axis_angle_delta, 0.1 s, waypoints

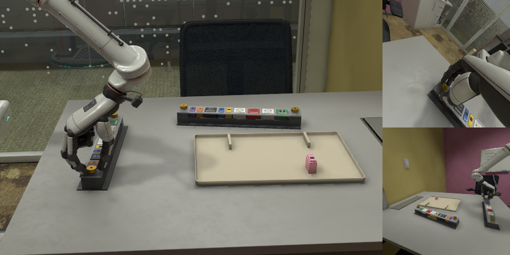R 478 -247 66, 0 1 -100, -98 -18 -1, 28, tips 21 42 177, 34 91 178, 9 91 178, -14 57 93, -30 55 84. Base. Camera 624 -1525 741, 9 91 -41, 99 -11 -2

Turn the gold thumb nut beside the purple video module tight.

position: 0.0 0.0 0.0; rotation: -0.04 0.02 1.00 13.8; gripper: 2.7; thumb: 0.0 0.0 0.0; index: 0.0 0.0 0.0; middle: 0.0 0.0 0.0; ring: 0.0 0.0 0.1; little: 0.0 0.0 0.0
base: 0.0 0.0 0.0
